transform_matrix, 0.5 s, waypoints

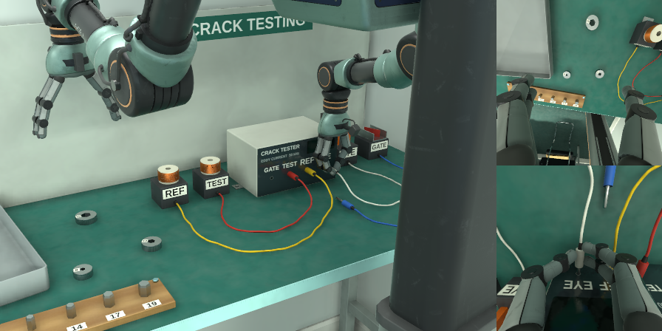R 484 -391 54, -3 0 -100, 5 100 0, 7, tips 0 -12 143, 12 12 145, -12 12 145. L 568 214 279, 0 0 -100, 0 -100 0, 126, tips 0 75 145, 12 -74 147, -12 -74 147. Base. Camera -446 597 616, 73 -57 -38, -61 -79 0
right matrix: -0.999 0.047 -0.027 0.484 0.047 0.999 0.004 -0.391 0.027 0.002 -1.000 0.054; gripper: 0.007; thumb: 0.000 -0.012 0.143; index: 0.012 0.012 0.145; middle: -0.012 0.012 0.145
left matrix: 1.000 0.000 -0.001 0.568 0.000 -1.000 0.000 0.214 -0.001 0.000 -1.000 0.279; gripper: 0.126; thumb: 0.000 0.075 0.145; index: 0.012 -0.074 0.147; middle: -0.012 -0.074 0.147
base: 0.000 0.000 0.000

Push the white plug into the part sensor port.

right matrix: -0.999 0.047 -0.023 0.490 0.046 0.999 0.002 -0.392 0.023 0.001 -1.000 0.055; gripper: 0.000; thumb: 0.000 0.006 0.135; index: 0.012 -0.002 0.140; middle: -0.012 -0.003 0.139
left matrix: 1.000 0.000 -0.003 0.568 0.000 -1.000 0.000 0.214 -0.003 0.000 -1.000 0.279
